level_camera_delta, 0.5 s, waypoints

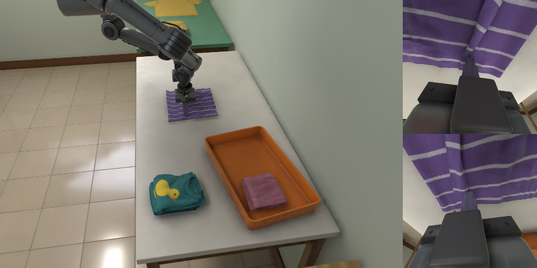R -74 909 1292, 0 100 0, 99 0 16, 0. L -101 916 1499, 0 100 0, -99 0 -16, 0. Base. Camera 933, 0 63 78, 100 0 0

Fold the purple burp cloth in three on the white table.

R479489489500500499500 L494498500501500498500 B500500500
